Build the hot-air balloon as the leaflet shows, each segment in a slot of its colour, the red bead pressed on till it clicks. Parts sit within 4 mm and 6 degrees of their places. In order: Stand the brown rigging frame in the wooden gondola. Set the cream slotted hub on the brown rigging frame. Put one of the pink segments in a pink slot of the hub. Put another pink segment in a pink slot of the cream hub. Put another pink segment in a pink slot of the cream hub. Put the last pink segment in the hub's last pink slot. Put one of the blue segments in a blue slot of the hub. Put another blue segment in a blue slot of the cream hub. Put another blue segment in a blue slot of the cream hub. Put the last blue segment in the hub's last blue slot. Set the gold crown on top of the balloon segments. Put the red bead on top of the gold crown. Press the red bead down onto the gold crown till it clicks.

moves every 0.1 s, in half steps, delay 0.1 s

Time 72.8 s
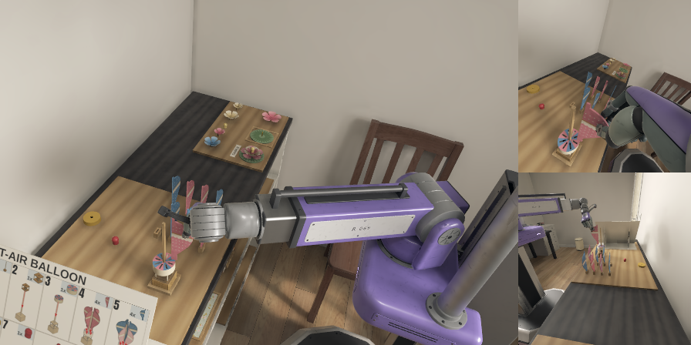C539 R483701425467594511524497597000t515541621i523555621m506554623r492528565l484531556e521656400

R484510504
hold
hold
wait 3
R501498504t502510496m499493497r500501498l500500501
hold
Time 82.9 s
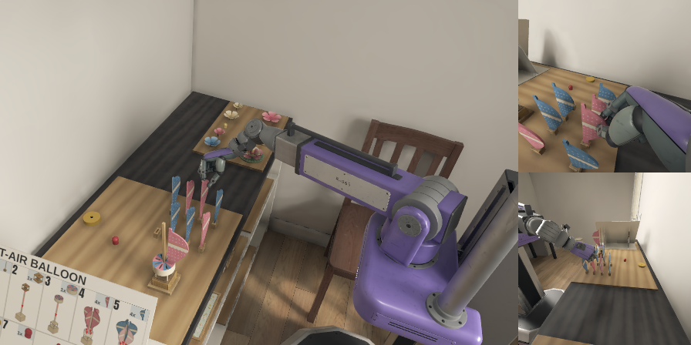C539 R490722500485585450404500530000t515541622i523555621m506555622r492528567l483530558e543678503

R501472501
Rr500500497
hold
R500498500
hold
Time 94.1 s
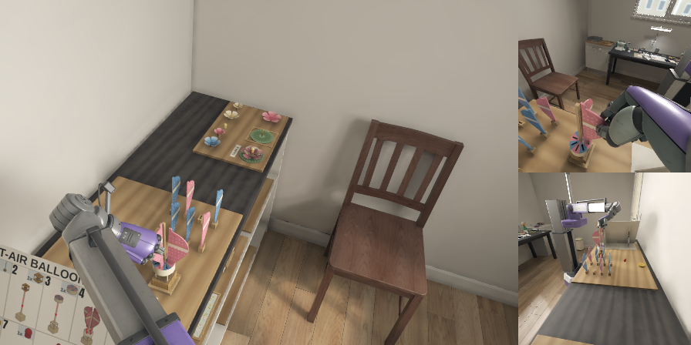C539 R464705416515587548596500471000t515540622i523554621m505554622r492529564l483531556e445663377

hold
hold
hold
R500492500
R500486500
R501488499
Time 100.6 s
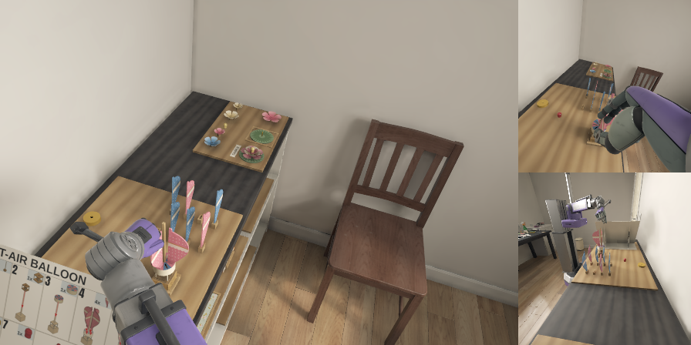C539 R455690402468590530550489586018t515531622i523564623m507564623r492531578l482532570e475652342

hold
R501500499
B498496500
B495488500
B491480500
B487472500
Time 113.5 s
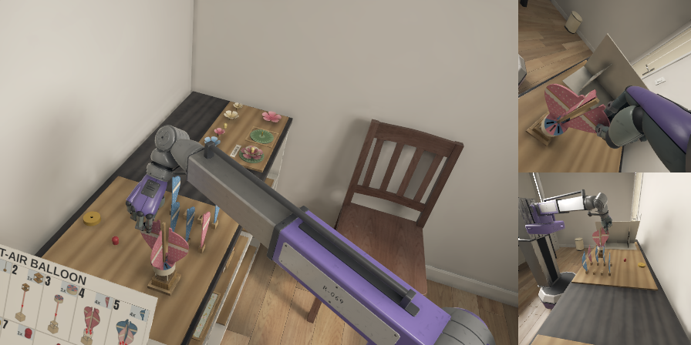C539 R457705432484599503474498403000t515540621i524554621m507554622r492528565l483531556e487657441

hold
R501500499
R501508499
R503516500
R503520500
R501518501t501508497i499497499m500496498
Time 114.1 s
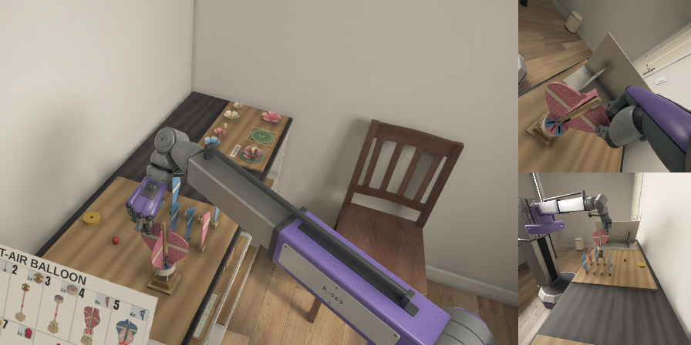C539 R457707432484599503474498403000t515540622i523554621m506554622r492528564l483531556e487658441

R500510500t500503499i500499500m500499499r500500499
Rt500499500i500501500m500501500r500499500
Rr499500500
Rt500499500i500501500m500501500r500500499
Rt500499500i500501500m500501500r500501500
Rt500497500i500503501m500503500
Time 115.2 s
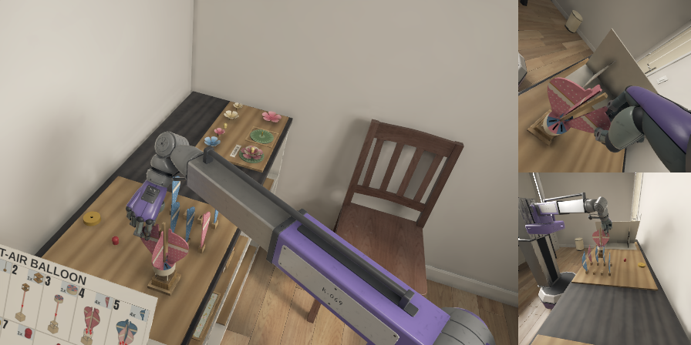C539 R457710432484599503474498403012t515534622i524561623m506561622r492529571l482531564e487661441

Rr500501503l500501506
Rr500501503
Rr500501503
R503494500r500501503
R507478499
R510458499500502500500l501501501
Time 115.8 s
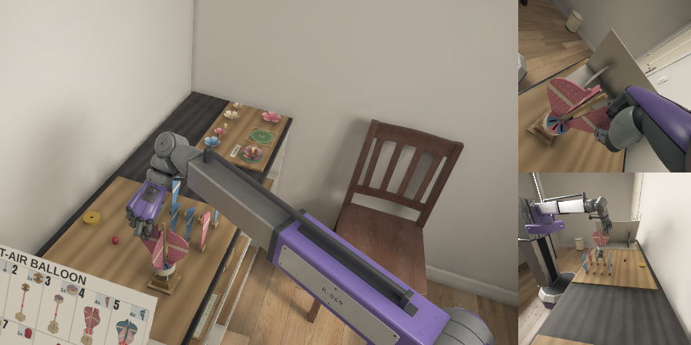C539 R457710432484599503474498403012t515533622i524561623m506561622r492531577l482532570e487660441

R511444497500512503500
R516440498499524507500t500498500i500502500m500502500
R520444500497536509500i500503500m500503500
R523454503497546509500
R526464508496550507500
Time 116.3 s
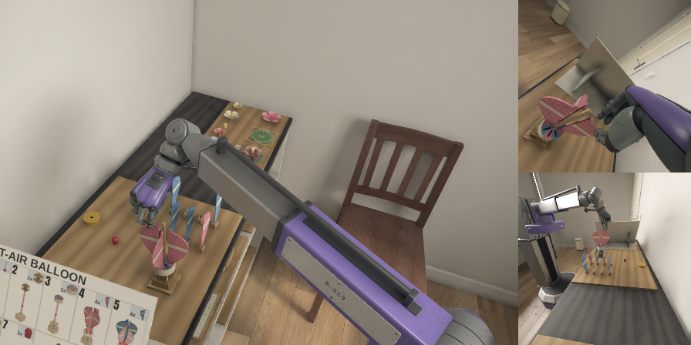C539 R460697432481598505460496409015t515532622i524563623m506563622r492532578l482533570e495650439

R528474514494550506500
R531484522493550501500
R536492529492550500500
R540502539490548496500
R543512548487548493500
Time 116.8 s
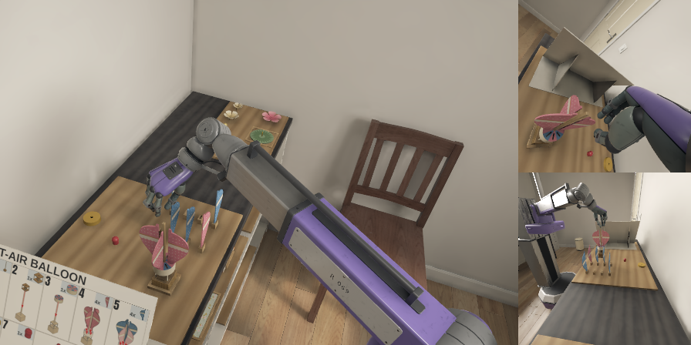C539 R467691437481598508424490436017t515532622i524564623m506564622r492532578l482533570e512647435

R544524555484548490500
R546532556482548490500
R547538560482546490500
R549542565482546490500
R549548568482546490500
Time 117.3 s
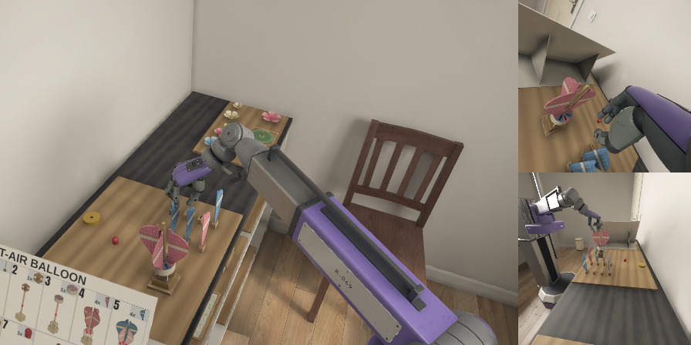C539 R479698450490600499404491475017t515532622i524564623m506564622r492532579l482533570e524652441

R547552566483546492500
R546554568483546492500
R543552562483544492500
R533540549486536494500
R523526531490526496500
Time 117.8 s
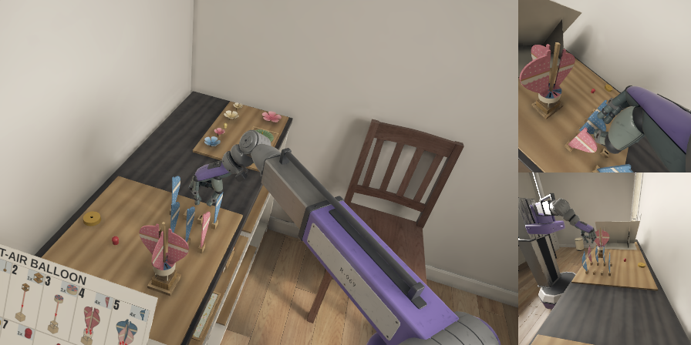C539 R491712467495599484402498518017t515532622i524564623m506564622r492532579l482533570e534663452

R511512514497514497500
hold
hold
hold
hold
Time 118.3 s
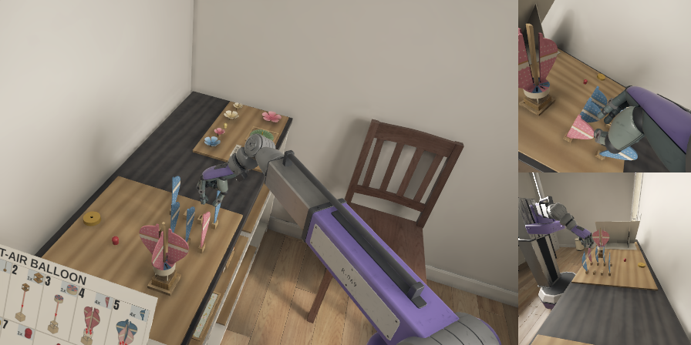C539 R494716472494598481405500530017t515532622i524564623m506564622r492532579l482533570e537666455

R500514494t500503500m500499500
R500530492i500497500m500497500
R499542490t501505499i500499500m500499500r500499499
R499542490t500501500i500501500r500500499
R500538492i500499500m500499500
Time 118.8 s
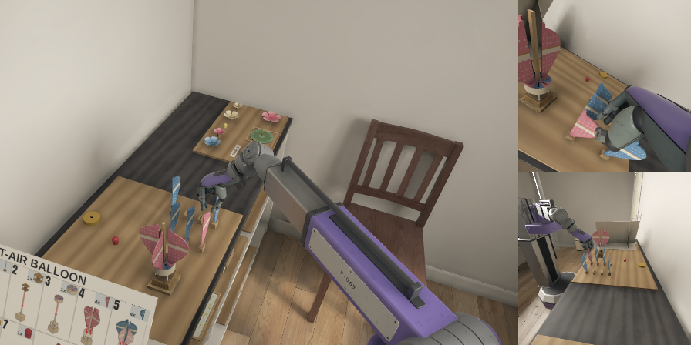C539 R494722470494598481405500530012t515535622i524562623m506562622r492531578l482533570e536671453

R499530493t500503499r500500499
R499518496t500499500i500500501m500500501
Rt500499500i500501500m500501500
R501498499i500499500m500499500
Rt500500501i500497500m500498500
Rt500504500i500494499m500495500
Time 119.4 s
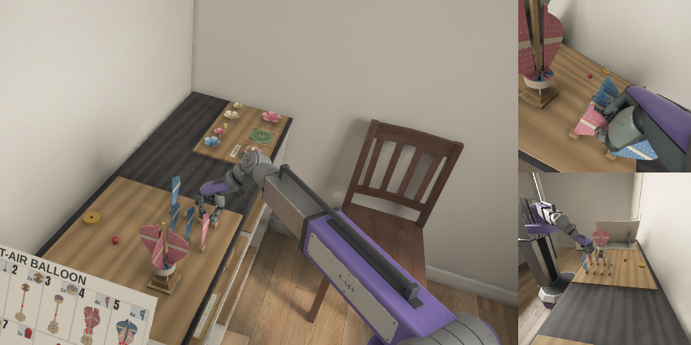C539 R493728469494598481405500530012t515535622i524563623m506562623r492532578l482533570e536677452

Ri500495499m500495500
Rt500505500i500495499m500495500
Rt500504500i500496499m500495500
Rt500504500i500496499m500495500
Rt500502499i500499500m500499499
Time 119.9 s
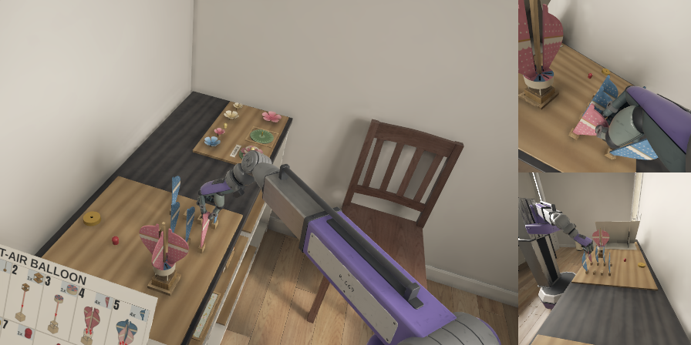C539 R493728469494598481405500530001t515539622i524556621m506555623r492532578l482533570e536677452

Rt501507497i499498499m500498498r500499498l500499499
Rt502511495i499497499m500496497r500499496l501499496
Rt501512495i499495498m499494497
Rt501510495r500499496l502499496
Rt501510496r500499496l502500496
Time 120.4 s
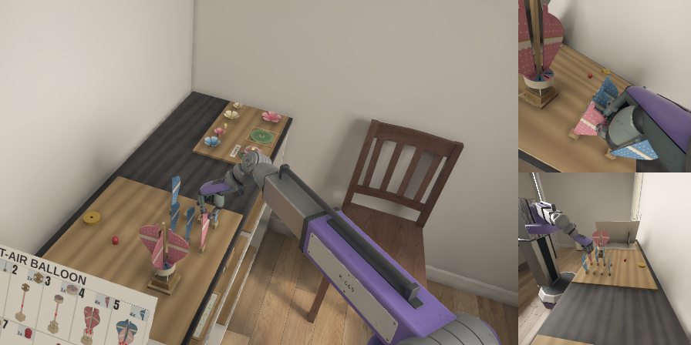C539 R493728469494598481405500530000t515541621i524555621m506555623r492531575l482532567e536677452

Rr500499496l501500496
Rr500499496l501499496
Rr500499496l500499496
R501496499r500499496l500500496
R501484499r500499496
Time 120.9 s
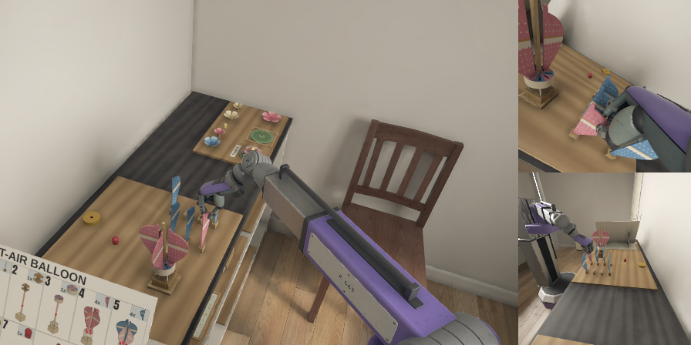C539 R493728469494598481405500530000t515541621i524555621m506554622r492529570l484530561e536677452

R501470501r500499496
R501460501
R501456501r500500497l501500499
R500458500
R501464499
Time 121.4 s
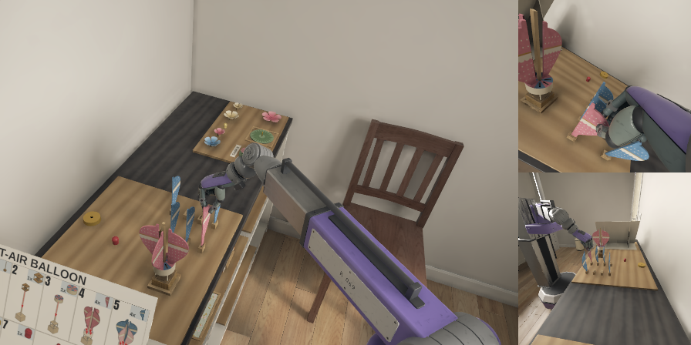C539 R494720470494598481405500530000t515541621i524555621m506554622r492528566l483531557e536670452

R501478499
hold
R500498500
hold
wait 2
R487488482
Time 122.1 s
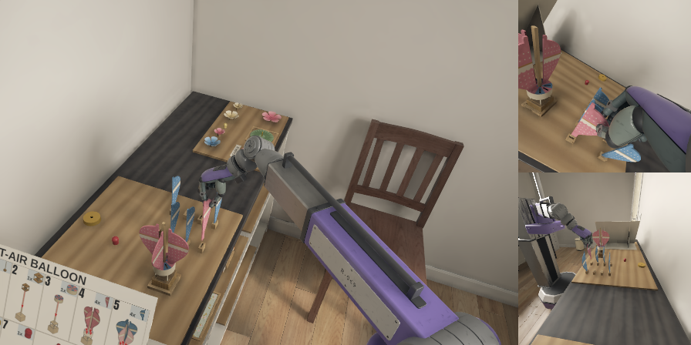C539 R494716470494598481405500530000t515541621i524555621m506554622r492528565l484531557e536666452

R471476463500498500500
R454464444
R444454431503496500500
R437452421504496501500
R437454421
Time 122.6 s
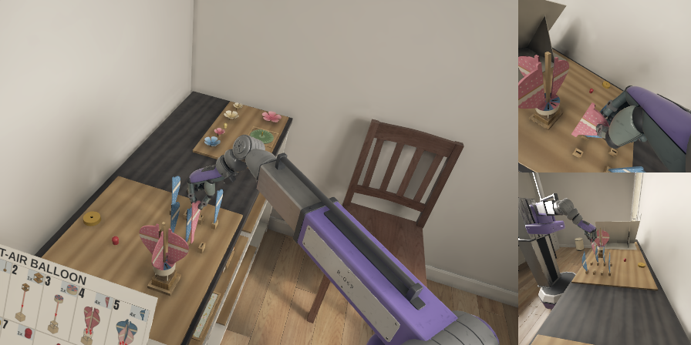C539 R485709459495598482404500528000t515541621i524555621m506554622r492528565l484531557e529661443

R446464430501498501500t501510496r499501498
R459476442501498501500
R476494456501498501500
R487506468
R496506482
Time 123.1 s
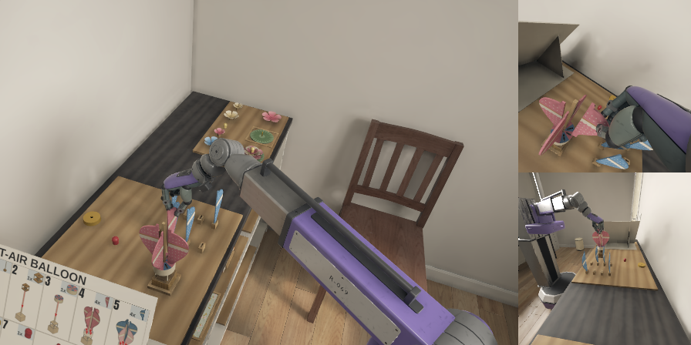C539 R472702443495599484403499526000t515541621i524555621m506554622r492529564l483531556e519655428

hold
hold
hold
R503502500
R504504499
R504506499
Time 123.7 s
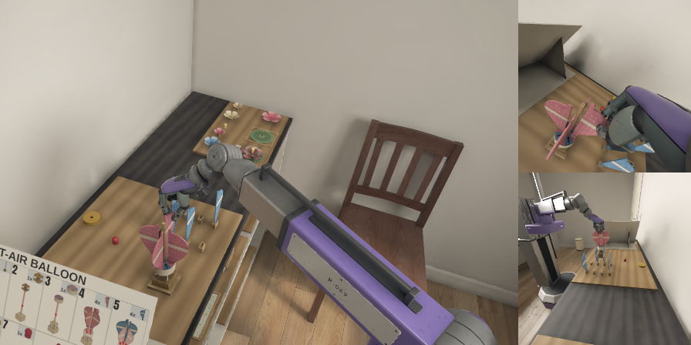C539 R471703440495599484403499526000t515541621i524555621m506554622r492529564l483531556e519656426

R501506499
R500506500
R500506500
hold
hold
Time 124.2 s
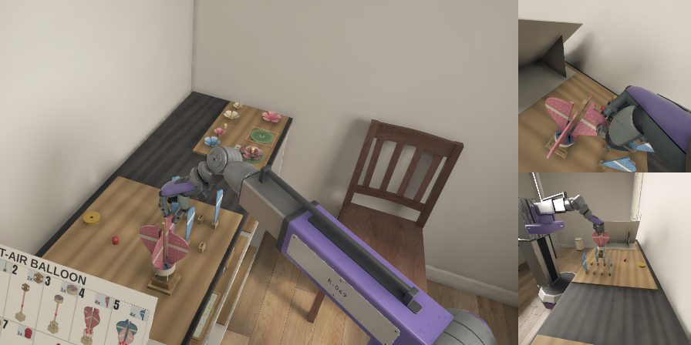C539 R471705440495599484403499526000t515541621i524555621m506554622r492529564l483531556e519657426

hold
hold
hold
hold
hold
R503508500
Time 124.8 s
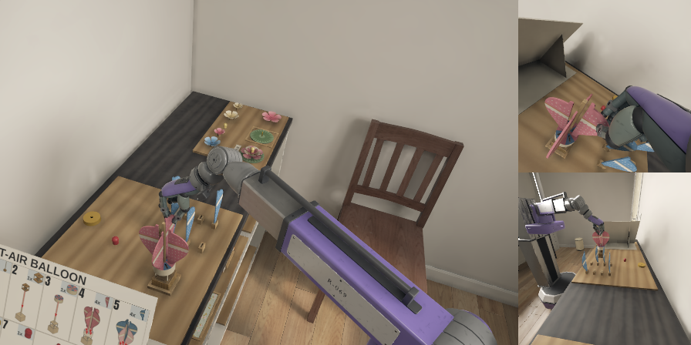C539 R472705440495599484403499526000t515541621i524555621m506554622r492529564l483531556e519658426

R503516500
R501520499
R501518499t500507497i499496499m500496498
R501510499t500502499i500499499m500499499r500500499l500500501
Rt500499500i500501500m500501500r500500499l501500500
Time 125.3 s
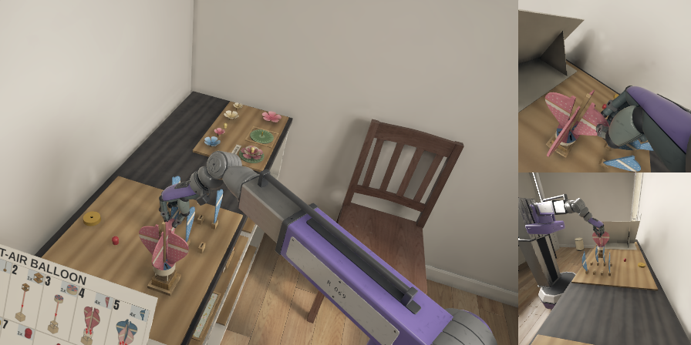C539 R472709440495599484403499526000t515541621i524555621m506554622r492529564l483531556e519661426

Rr499500500l501500500
R500500500t500499500i500501500m500501500r499500500l501500500
Ri500501500m500501500r500501500
Rt500498500i500502500m500502500r500500499
R503498500r500500499
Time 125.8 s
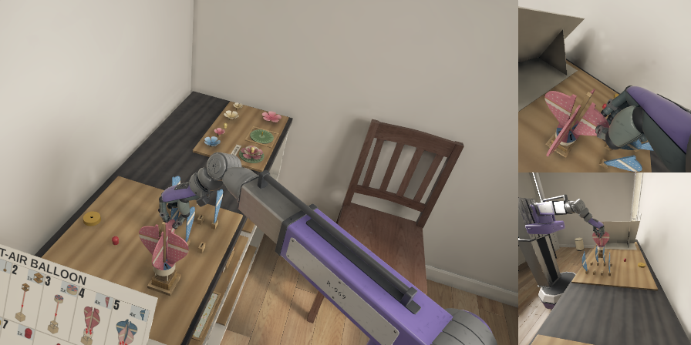C539 R472710440495599484403499526002t515538622i524556621m506556622r492529565l483531556e519661426

Rt500496500i500504501m500504500r500500503l500499504
Ri500505501m500504500l499500509
Ri500505501r499502509l499500507
Ri500503501l499502509
Rr499502506
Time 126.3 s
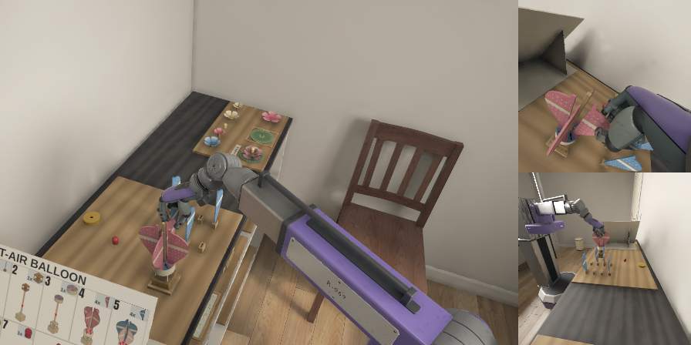C539 R472710440495599484403499526012t514535622i524562622m506561622r492529570l482530562e519661426

R501496499t501499500m501500500r500501503l500501506
R503480503i500498500r500500502
R504462507t500497500i500501500m500503500r500500502l500501502
R510458521r500500501l500501502
R517466537499502499500
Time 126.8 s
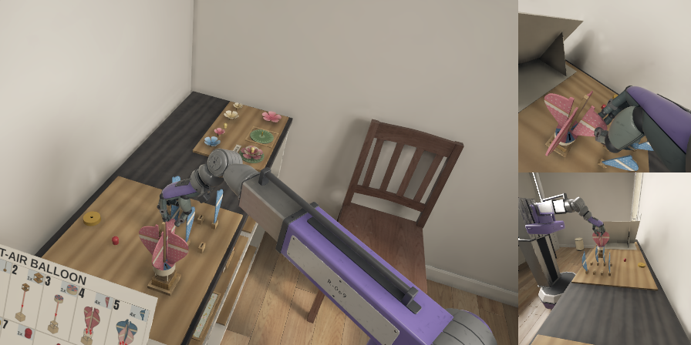C539 R472706441495599484403499526014t515533622i524562623m506562622r491531578l482532569e519658427

R534488562497502500500l501500501
R547508580497502500500
R554518593
R554518593499502499500
R554522593
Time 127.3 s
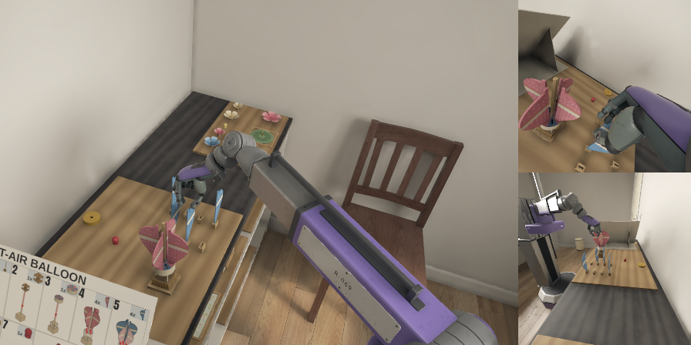C539 R481704458494598482404500527017t515532621i524564623m506564622r491531578l482532570e526657442

R552524593500502500500
R552526593
R549526593500502500500
R546526590
R542526586
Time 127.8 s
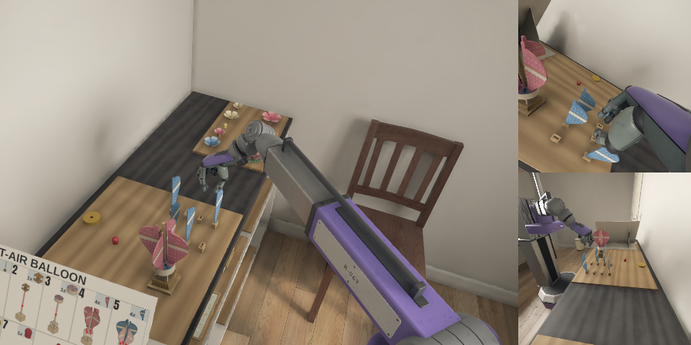C539 R494711482494598481404500529017t515532621i524564623m506564622r491531578l482532570e536662465

R533520566499502499500
R522512547
R513506524
hold
hold
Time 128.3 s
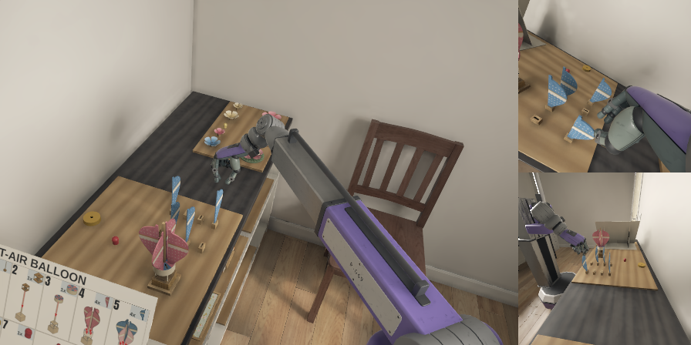C539 R502716498494598480404501530017t515532621i524564623m506564622r491531578l482532570e542666480

hold
hold
hold
R500496497
hold
hold
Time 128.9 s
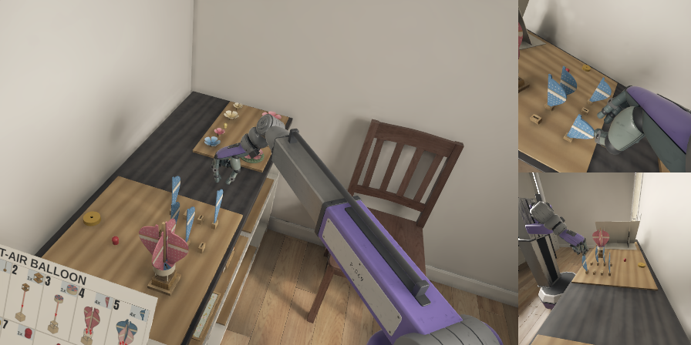C539 R502716498495598480404501530017t515532621i524564623m506564622r491531578l482532570e542666480

R499498499
hold
R500500497t500501500m500499500
R501514496t500502500i500497500m500497500
R501530493
R499540490t500500501i500499500m500501500
